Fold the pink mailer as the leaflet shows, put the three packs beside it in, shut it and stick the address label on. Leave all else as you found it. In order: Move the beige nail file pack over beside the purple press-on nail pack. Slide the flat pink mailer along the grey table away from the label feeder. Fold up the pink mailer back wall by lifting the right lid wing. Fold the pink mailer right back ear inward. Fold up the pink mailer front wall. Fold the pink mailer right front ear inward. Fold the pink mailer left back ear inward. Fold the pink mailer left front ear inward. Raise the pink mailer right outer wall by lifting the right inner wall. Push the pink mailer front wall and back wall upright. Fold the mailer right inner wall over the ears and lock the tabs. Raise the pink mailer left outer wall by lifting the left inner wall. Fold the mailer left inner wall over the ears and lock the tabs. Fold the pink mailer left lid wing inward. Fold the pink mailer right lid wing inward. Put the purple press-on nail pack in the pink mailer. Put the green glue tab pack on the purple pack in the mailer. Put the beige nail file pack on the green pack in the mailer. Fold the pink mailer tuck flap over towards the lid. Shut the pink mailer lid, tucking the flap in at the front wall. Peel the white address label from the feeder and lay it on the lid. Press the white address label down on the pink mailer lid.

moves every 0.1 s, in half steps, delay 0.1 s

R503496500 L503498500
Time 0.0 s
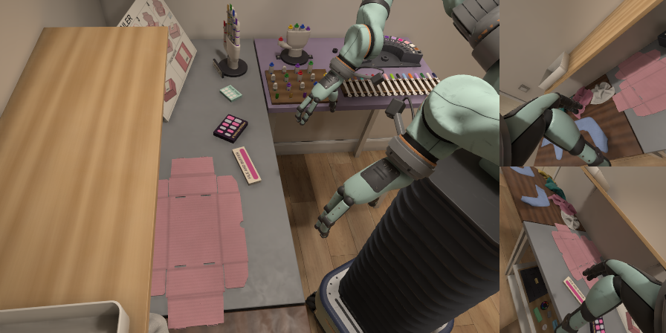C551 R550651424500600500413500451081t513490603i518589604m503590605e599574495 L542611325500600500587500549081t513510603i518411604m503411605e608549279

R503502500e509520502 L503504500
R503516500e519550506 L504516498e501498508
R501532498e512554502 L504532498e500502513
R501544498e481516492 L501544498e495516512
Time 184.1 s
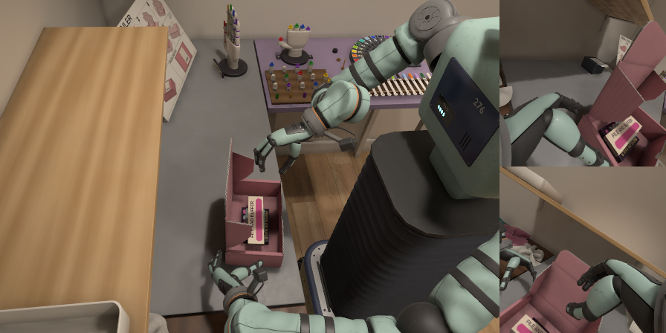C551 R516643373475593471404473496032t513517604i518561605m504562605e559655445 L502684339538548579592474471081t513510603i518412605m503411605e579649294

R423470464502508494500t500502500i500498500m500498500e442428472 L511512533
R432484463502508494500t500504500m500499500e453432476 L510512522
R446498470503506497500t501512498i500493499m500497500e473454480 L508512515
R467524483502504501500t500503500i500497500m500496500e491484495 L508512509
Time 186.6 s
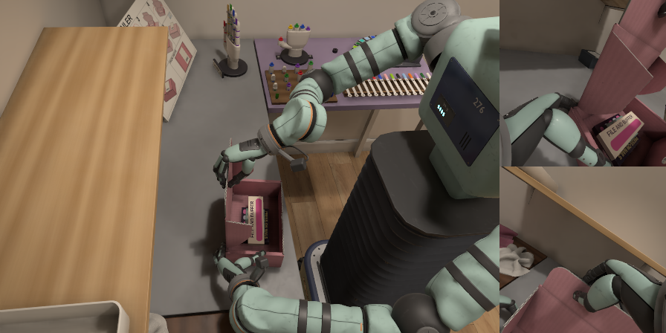C551 R495648364474593475403474502000t514537602i518547604m503547604e549642441 L504692348539548579592473471081t514512603i518412605m503411605e580652299

Lt489494500
Lt489494500
R502498501500500503500 Lt488493500
R503500503500500516500
R503500503500500528500
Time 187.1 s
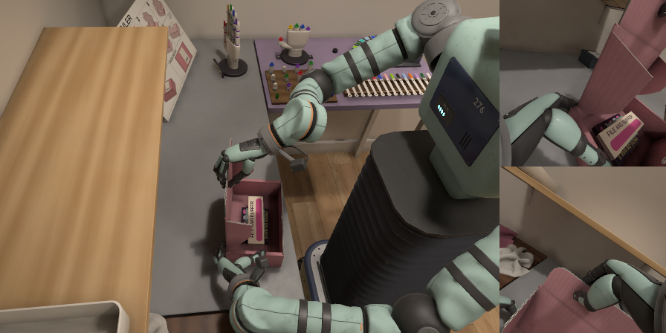C551 R495647364474593475404473502000t513537602i517547605m503547604e549642441 L504692348539548579592473471081t514512603i518412605m503411605e580652299

R504500501500500534500 Lt487492500
R506500502500500534500e502504523 L503504500
R509502502500500534500
R509502502500500534500
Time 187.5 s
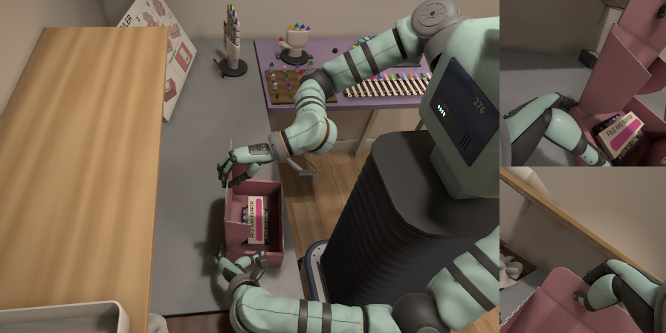C551 R495648364453584475413451502000t514537602i517547605m503546604e550644445 L504692348539548579592473472081t514512603i518412605m503411605e580652299

R510502501500500534500 Lt488492500
R513502500500500534500
R514504502500500537500e504504511 Lt489492501
R513506500500500537500e502502510 Lt488491501
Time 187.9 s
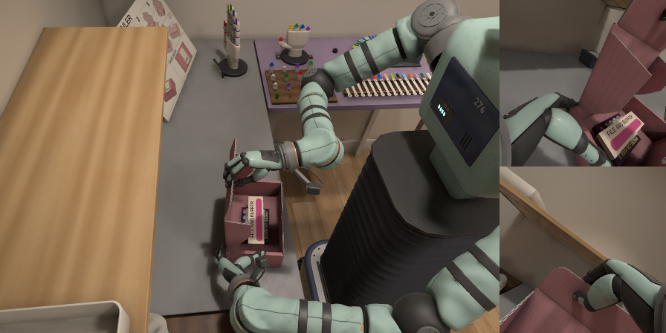C551 R497648364433570475428431501000t514537602i517547605m503546604e552646448 L504692348539548579592473472081t514511603i518412604m504411605e580652299

R514508502500500531500 Lt493492501
R517514501501500524500 Lt492492501
R517524501501500514500t501521489i499481490m501495496 Li500498500
R517536501 Lt493492501
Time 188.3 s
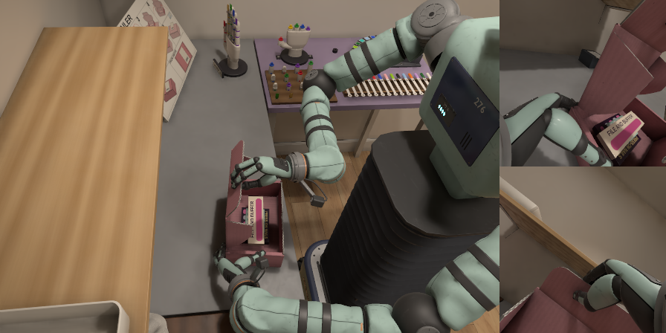C551 R501649364419553475445416501000t514537602i517547605m503546604e554648449 L504692347539548579592473471081t515511603i518411604m504410605e580652299

R513540500t500517491i499479489m501492495
R507536501t500511495i499483493m501492497 Lt494494500
R506526500501500496500t500505498i499494498m500497499 Lt494495499i500501500
R508518499500500494500t501502499i499503501m499500501 L500502503
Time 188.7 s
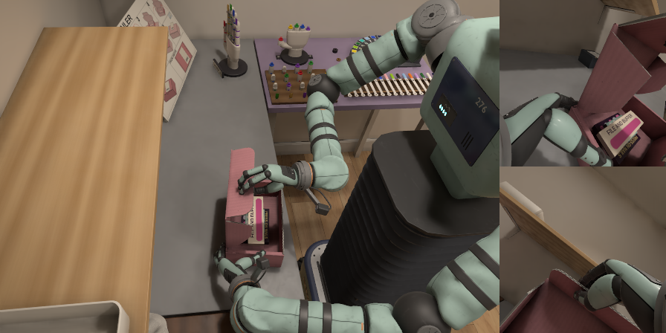C551 R504655364417550475448415501000t513537603i519547605m504549604e557652449 L504692347539548579592473471081t516510603i518410604m504410605e580652299

R508516499501500493500t501502498i499504501m499501500 Lt496496500
R507516498501500493500t501503498i499501500m500498499e500502497 Lt494495500
R506516500499500492500t501502499i500500499m500497499
R506518500501500490500t501499499i499502499m500498499 Lm500502500
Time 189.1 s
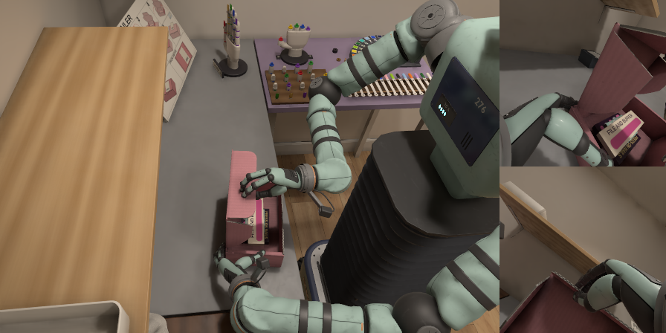C551 R506658364418552476446416501005t513536602i518552606m503555605e558653449 L504692348539548579592473471081t517510602i518411604m504410605e580652299

R503522500501500490500t500489501i500506499m500502499
R501524498499500489500i500502499m500497498 Lt494496501
R500524500t500482501i500506499m501500498 Lt493496500
R499524502500500494500t499490501i500503500
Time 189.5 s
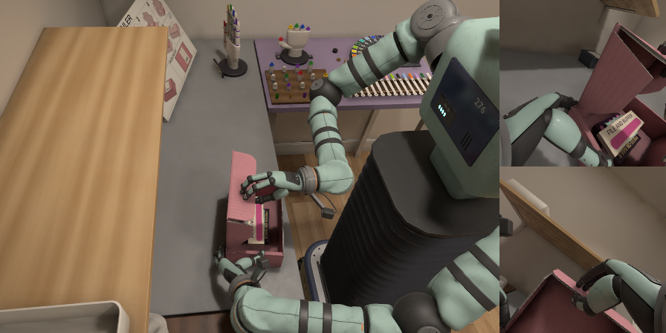C551 R508661363421556476442419501019t513528603i518557605m503563606e559654449 L504692348539548579592473471081t517509602i518411604m504410605e580653299

R499524502500500494500t499490501i500506500m501501499 Lm499501500
R500518500499500492500i500505501
R508500499500500484500t500494501i500506501m500501500 Lt492496501
R516480500500500479500i500504500e500498500
